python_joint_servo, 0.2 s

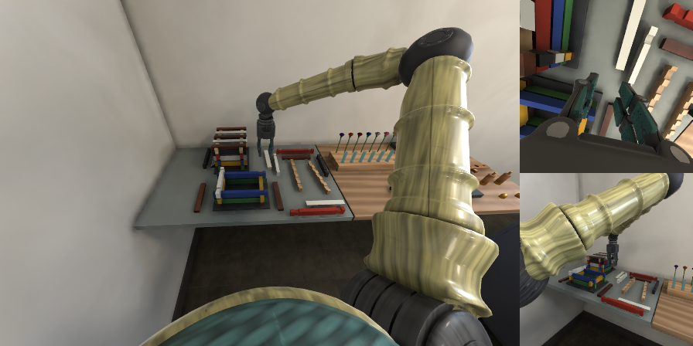R joints 135 45 31 98 119 65 -126, 759 -379 139, 0 1 -100, -40 -92 -1, 38. Torso joints 545. Base. Head -26 41. Camera 126 -39 622, 68 -33 -66, -44 -90 0
arm.servo_j([2.350, 0.790, 0.541, 1.717, 2.081, 1.134, -2.197])
arm.gripper.move(0.038)
torso.move(0.545)
base.move(0.000, 0.000, 0.000)
head.move(-0.458, 0.717)

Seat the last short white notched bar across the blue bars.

arm.servo_j([2.314, 0.825, 0.522, 1.661, 2.058, 1.124, -2.265])
